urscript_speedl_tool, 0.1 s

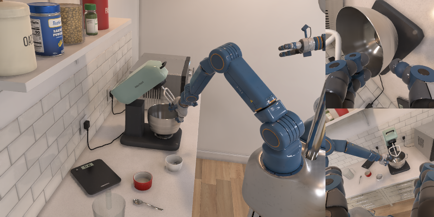R 567 302 1300, -95 27 17, 27 37 89, 115, tips 0 -72 116, 15 70 117, -15 70 117. L 101 694 1387, -26 79 55, 34 61 -72, 30, tips 0 27 116, 15 -25 118, -15 -26 117. Camera 1835, 2 43 90, 100 -5 0

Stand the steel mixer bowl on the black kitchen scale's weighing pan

speedl(in_tool([0.000, 0.000, 0.000, 0.00, 0.00, 0.00]), a=5) # right
rq_move(0) # right
set_thumb([0.000, 0.000, 0.000]) # right
set_index([0.000, 0.000, 0.000]) # right
set_middle([0.000, 0.000, 0.000]) # right
speedl(in_tool([-0.001, 0.019, 0.062, 0.00, 0.00, 0.00]), a=5) # left
rq_move(188) # left
set_thumb([0.000, 0.000, 0.000]) # left
set_index([0.000, 0.000, 0.000]) # left
set_middle([0.000, 0.000, 0.000]) # left
